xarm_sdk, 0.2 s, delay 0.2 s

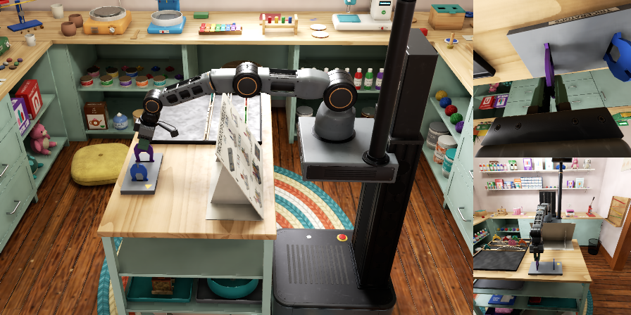R 746 16 877, 30 1 -95, -3 100 0, 12. Base. Camera 338 1575 1879, 3 -83 -56, -100 -3 -1
arm.set_servo_cartesian([746.2, 16.3, 877.1, -179.9, 17.7, -178.0])
arm.set_gripper_position(113)
base.move(0.0, 0.0, 0.0)

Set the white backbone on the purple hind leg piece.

arm.set_servo_cartesian([746.6, 16.3, 882.2, -179.9, 17.7, -178.0])
